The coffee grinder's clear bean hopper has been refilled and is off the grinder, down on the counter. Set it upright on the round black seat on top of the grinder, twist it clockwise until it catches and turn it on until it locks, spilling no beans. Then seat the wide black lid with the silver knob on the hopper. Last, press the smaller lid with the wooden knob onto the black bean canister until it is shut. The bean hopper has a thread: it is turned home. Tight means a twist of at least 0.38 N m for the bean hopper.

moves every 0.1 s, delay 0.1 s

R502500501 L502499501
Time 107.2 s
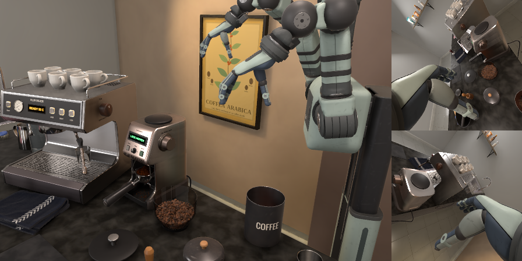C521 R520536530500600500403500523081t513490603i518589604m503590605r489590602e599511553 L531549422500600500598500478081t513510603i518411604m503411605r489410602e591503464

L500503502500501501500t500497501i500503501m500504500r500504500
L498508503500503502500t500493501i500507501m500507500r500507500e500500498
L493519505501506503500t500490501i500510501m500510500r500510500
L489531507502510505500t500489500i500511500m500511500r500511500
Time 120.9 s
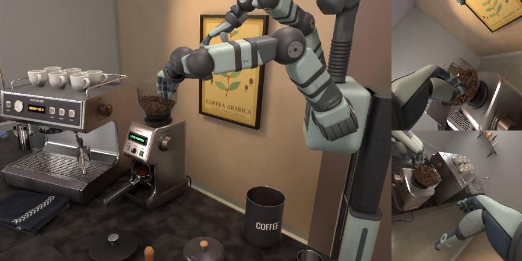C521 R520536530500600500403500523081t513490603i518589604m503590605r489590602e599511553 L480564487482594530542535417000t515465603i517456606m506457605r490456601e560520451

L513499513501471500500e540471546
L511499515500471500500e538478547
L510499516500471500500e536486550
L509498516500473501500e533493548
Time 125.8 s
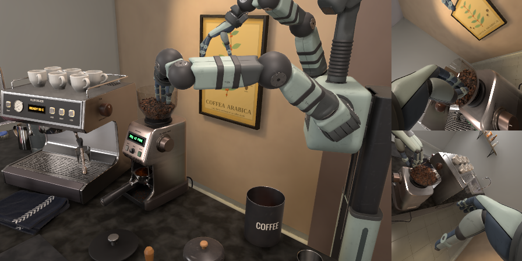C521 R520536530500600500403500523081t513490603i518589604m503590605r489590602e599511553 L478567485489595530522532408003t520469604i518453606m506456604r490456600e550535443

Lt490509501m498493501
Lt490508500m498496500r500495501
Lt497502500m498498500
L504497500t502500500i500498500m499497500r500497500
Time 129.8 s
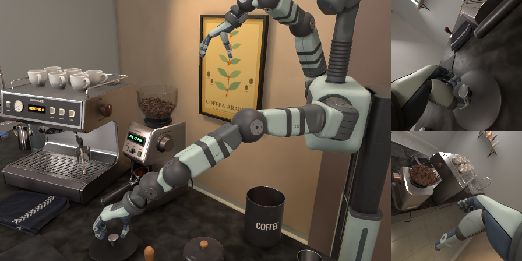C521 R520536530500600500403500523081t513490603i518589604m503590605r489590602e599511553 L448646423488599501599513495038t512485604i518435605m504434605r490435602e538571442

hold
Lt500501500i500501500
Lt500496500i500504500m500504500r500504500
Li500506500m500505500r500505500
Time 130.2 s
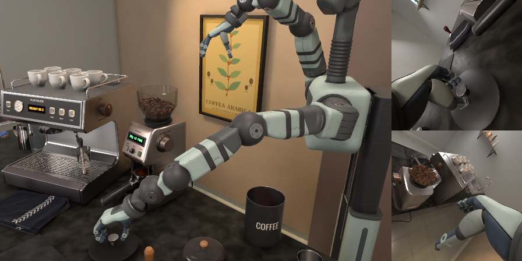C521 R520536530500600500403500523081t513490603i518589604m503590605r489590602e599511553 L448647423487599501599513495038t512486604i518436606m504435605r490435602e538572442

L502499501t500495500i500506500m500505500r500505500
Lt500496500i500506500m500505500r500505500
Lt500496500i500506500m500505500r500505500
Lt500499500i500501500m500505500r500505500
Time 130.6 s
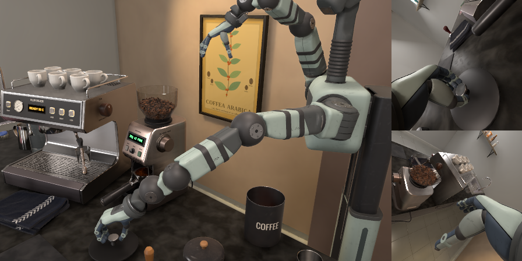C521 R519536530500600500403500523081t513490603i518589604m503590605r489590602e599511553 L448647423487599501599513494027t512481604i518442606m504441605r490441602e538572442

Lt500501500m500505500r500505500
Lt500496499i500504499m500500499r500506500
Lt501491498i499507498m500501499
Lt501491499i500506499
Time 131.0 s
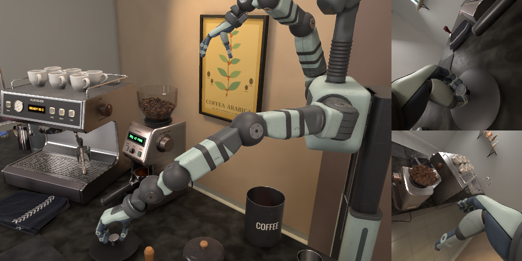C521 R520536530500600500403500523081t513490603i518589604m503590605r489590602e599511553 L448647423487599501599513495026t512482605i518443606m504444606r490447602e538572442

Lt501491499
Li500506499
Lm500502499
Lt501492498
hold
Lt501491498i499507498
hold
L502498501
hold
Lt501490498
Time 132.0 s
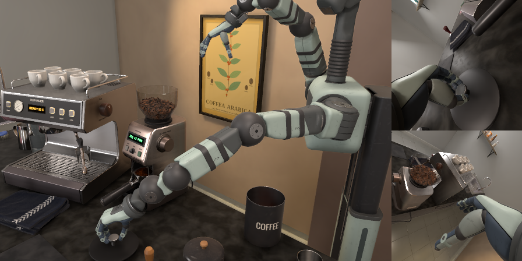C521 R519536530500600500403500523081t513490603i518589604m503590605r489590602e599511553 L448647423488599501599513494024t513480604i518444606m503443605r490450602e538572442

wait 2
L502492501i500508498
L503483503t500489498
L504468507500502500500t501488497i500509497m500504499r500501500
L506455511499504500500
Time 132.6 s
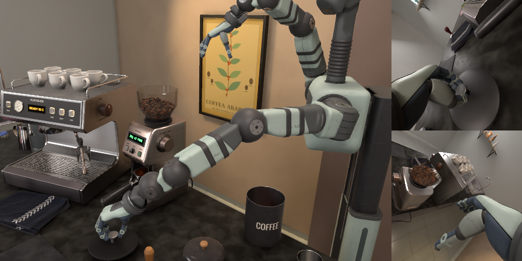C521 R519536530500600500403500523081t513490603i518589604m503590605r489590602e599511553 L448643423488599501599512494023t512480605i518445606m503443605r490450602e538570442

L508444517499507500500t501488497i499509498
L510438521500508500500
L511436523500509500500
L511437523500509500500
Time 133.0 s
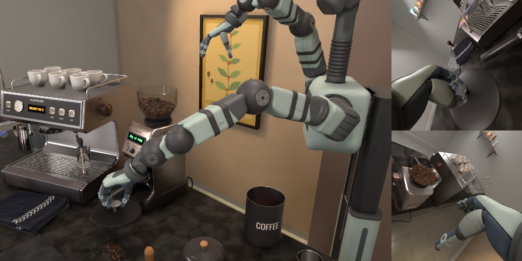C521 R520536530500600500403500523081t513490603i518589604m503590605r489590602e599511553 L450620430488599502598513485023t512480604i518445606m503444605r490451602e540552445

L510437523500509500500
L510437523500509500500
L510437523499509500500
L511437523499509500500
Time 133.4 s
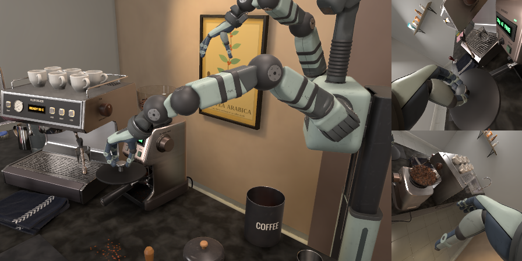C521 R519536530500600500403500523081t513490603i518589604m503590605r489590602e599511553 L453595439488599504595513472023t512480604i518445606m503444605r490451602e547536448

L511436523500510500500
L511437523500509500500
L510438522500509500500
L510438524500509500500
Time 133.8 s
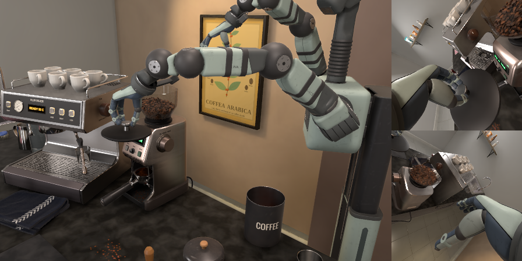C521 R520536530500600500403500523081t513490603i518589604m503590605r489590602e599511553 L456569449489599505591512460023t512480604i518445606m503444605r490451602e552529448

L513442528500510500500
L516448535500510500500
L519462546500510500500
L522478556500511500500
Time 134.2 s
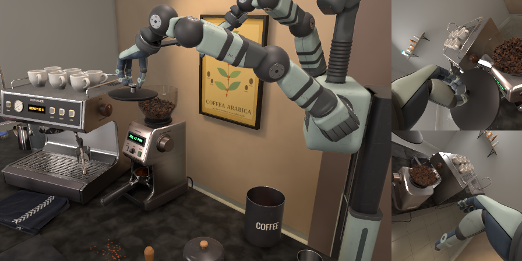C521 R519536530500600500403500523081t513490603i518589604m503590605r489590602e599511553 L460546462489599506584512447023t512480604i518445606m503444605r490451602e551531448

L524493562500511500500
L523504562500509500500t502487497i499509497
L520510553500507500500
L516511542500506500500
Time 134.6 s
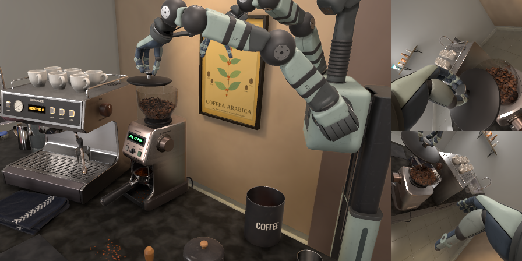C521 R520536530500600500403500523081t513490603i518589604m503590605r489590602e599511553 L467544487491599508576512436023t512480604i518445606m503444605r490451602e556522458

L511511526500504500500
L506510513500502500500
L503505504
hold
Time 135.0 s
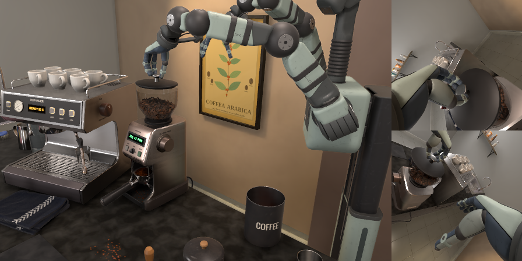C521 R519536530500600500403500523081t513490603i518589604m503590605r489590602e599511552 L470549496491599508573512432023t512480604i517445606m503444605r490451602e560518464

hold
hold
L503503504501500501500
L503507505503500501500
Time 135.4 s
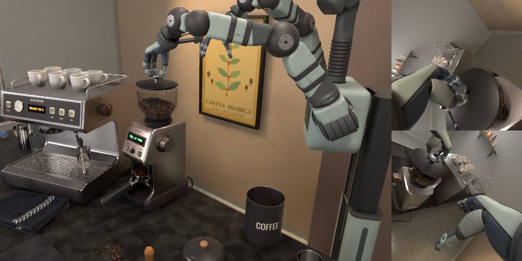C521 R520536530500600500403500523081t513490603i518589604m503590605r489590602e599511552 L470549496491599509573512433023t512480604i517445606m503444605r490451602e560518465

L502507504
L502505502
L503503500
L504501499
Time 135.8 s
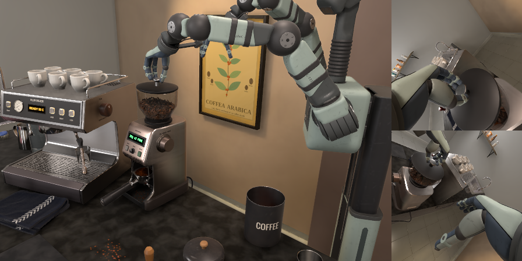C521 R520536530500600500403500523081t513490603i518589604m503590605r489590602e599511552 L470552498490599511573515433023t512480604i517445606m503444605r490451602e561517465

L505500499499501500500
L505500499498501499500
L504501500498500498500
L503503501498500497500
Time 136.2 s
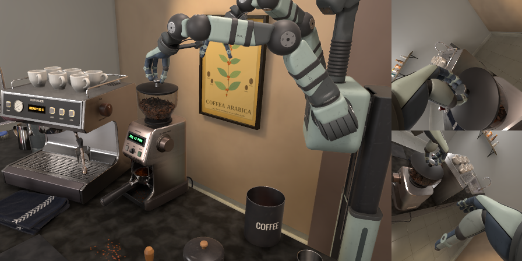C521 R519536530500600500403500523081t513490603i518589604m503590605r489590602e599511553 L471553497491599510572513432023t512478604i517444606m503443605r490451602e561517465

L503503502498500498500
L502504503
hold
hold
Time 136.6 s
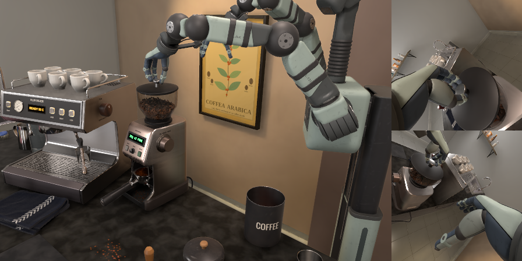C521 R520536530500600500403500523081t513490603i518589604m503590605r489590602e599511553 L470553497493599508573511432023t512479604i517444606m503443605r490451602e560517466

hold
L502501501
L502499500
L502499499
L501500498
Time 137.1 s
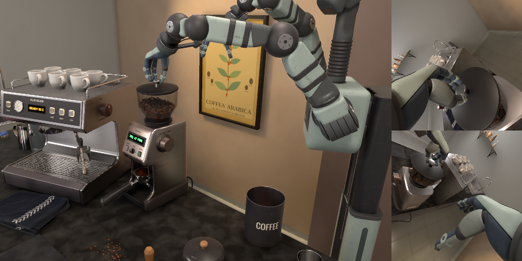C521 R520536530500600500403500523081t513490603i518589604m503590605r489590602e599511553 L470553497493599508573511432023t512479604i517444606m503443605r490451602e559518466

L502501498
L502502499
L503502500
L503502501
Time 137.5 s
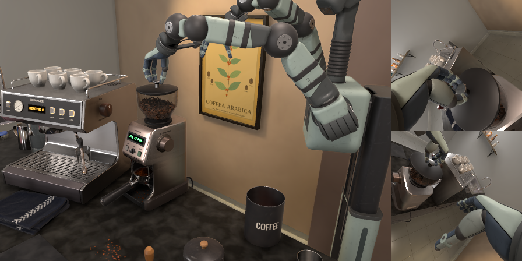C521 R519536530500600500403500523081t513490603i518589604m503590605r489590602e599511552 L470553497493599508573511432023t513479604i517444606m503443605r490451602e559518465

Lt500489497i500511497
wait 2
L503502501t500492498i499508498m500503499
Lt500497500i500503500m500501500
Lt500501500i500499500m500499500
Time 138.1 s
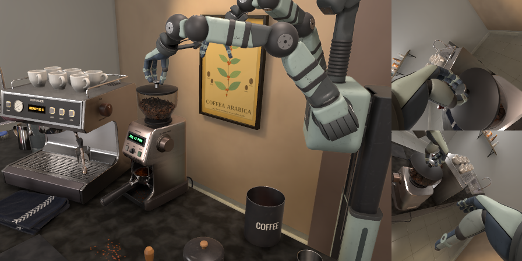C521 R519536530500600500403500523081t513490603i518589604m503590605r489590602e599511552 L470554497493599508573511432023t512479604i518444606m503443605r490451602e559518466

Lr500499500
Lt500501500i500499500m500499500r500498500
Lt500501500m500499500
Lt500503500i500498500m500497500r500496500
Lt500506500i500493499m500493500r500492500
Lt500505500i499493499m501493500r500490500
Lt500503500i499495499m501496500r500490500
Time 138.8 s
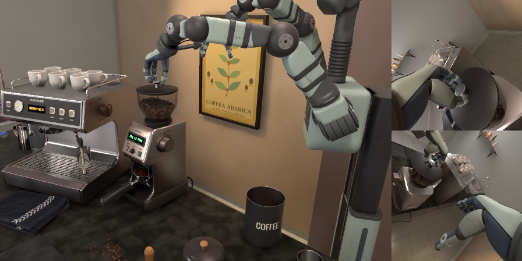C521 R520536530500600500403500523081t513490603i518589604m503590605r489590602e599511552 L471554497493599508573511432031t512482604i518440606m503439605r490446602e560518466

Li500499500m501500500
Li500501500m500502500
L502498501t500501500m500501500r500498500
L502493501r500498500
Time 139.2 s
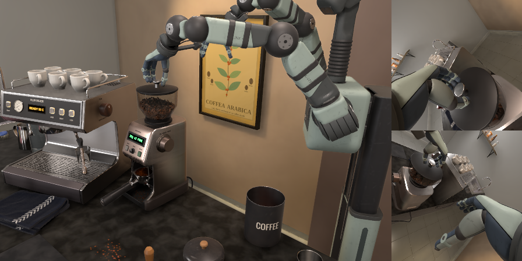C521 R520536530500600500403500523081t513490603i518589604m503590605r489590602e599511552 L471554497493599508573510432038t512485604i518435605m504435605r490437602e559518466

L503486499
L505479493500501500500
L509475485500502500500
L516481470499504500500
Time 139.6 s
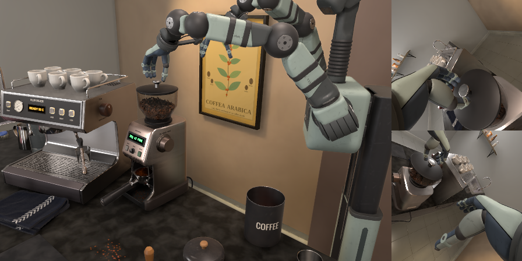C521 R519536530500600500403500523081t513490603i518589604m503590605r489590602e599511552 L471549496493599508572510432038t512486604i517436605m504436605r490435602e559518464

L522492457499506500500
L524509450499507500500
L524525451499508500500e511497478
L522538457499508499500
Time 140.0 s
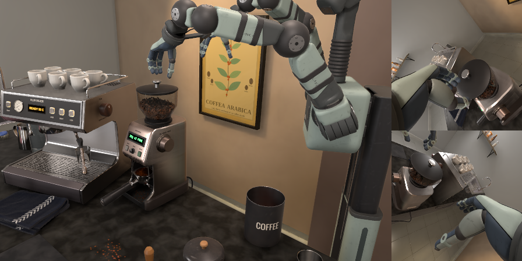C521 R520536530500600500403500523081t513490603i518589604m503590605r489590602e599511552 L479546480494600508567510427038t512486604i517436605m504436605r490435602e564516454

L519545463499508499500
L517548466499508499500
L516549466499507499500
L517550465499507500500
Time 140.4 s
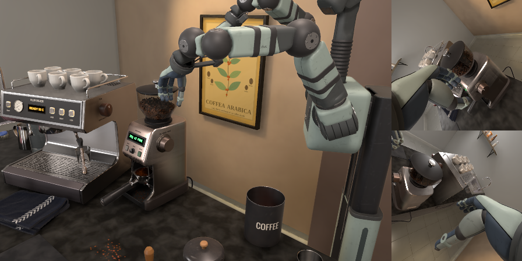C521 R519536530500600500403500523081t513490603i518589604m503590605r489590602e599511553 L487564463495600508558509419038t512486604i517436605m504436605r490435602e567516448

L517550464499507500500
L517549465499508500500
L517549466499508499500
L516549466499507500500
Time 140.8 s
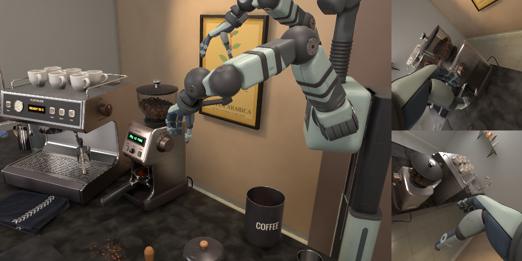C521 R520536530500600500403500523081t513490603i518589604m503590605r489590602e599511553 L494585448496600507550508414038t512486604i517436605m504436605r490435602e564520443

L516549466499507500500e491524473
L517549465499507500500
L517549465499508500500
L517550466499507500500
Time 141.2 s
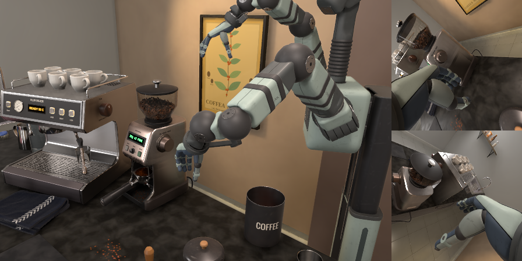C521 R519536530500600500403500523081t513490603i518589604m503590605r489590602e599511553 L501606433498600506540507409038t512486604i517436605m504436605r490435602e560530433

L516549468499507500500e497537471
L513545473499506500500e500535474
L510538480499504500500
L506528489499502500500
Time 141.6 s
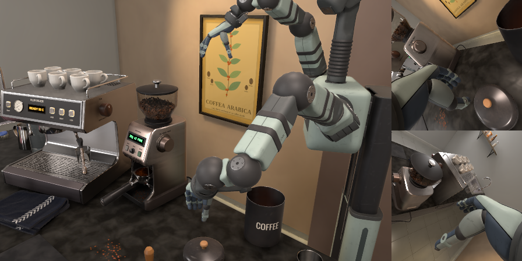C521 R519536530500600500403500523081t513490603i518589604m503590605r489590602e599511553 L508627420498600506531506405038t512486604i517436605m504436605r490435602e559544421

L503518497
L502508501
hold
hold
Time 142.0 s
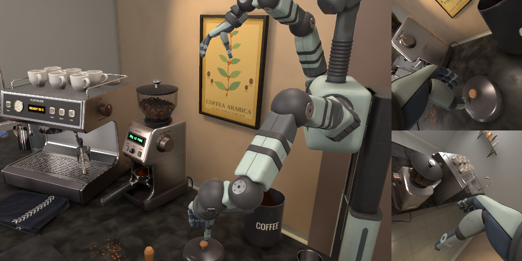C521 R519536530500600500403500523081t513490603i518589604m503590605r489590602e599511553 L509636416499600505529505404038t512486604i517436605m504436605r490435602e557551419

hold
L502503500t500498500i500502500m500502500r500502500
L503508500i500501500m500501500r500504500
L504514500t501494500i500503500m500502500
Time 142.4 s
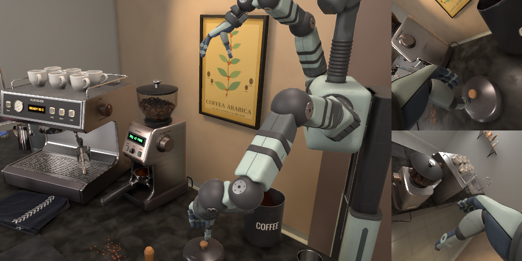C521 R520536530500600500403500523081t513490603i518589604m503590605r489590602e599511553 L509636416499600505529505404037t512486604i517436605m504436605r490435602e557551419

L503518501t500499500i500501500r500501500
L503517501t500499500r500501500
L502511501t500495499i500503500m500502500
L501505501500500501500t500499500i500501500m499500500
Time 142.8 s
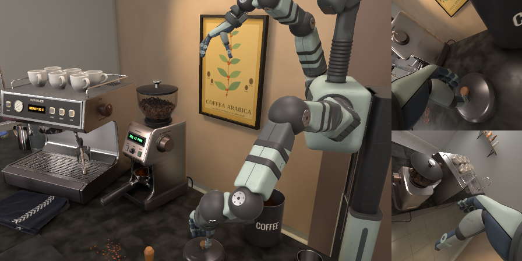C521 R519536530500600500403500523081t513490603i518589604m503590605r489590602e599511553 L510643416499600505529505404033t513483604i517438605m504438605r490438602e556556418

Lt500495500i500503500m500501500
L502499501t500502500i500499500
Lt500500501i500501500m500502500r500501500
Lt500497500i500504500m500505500r500505500
hold
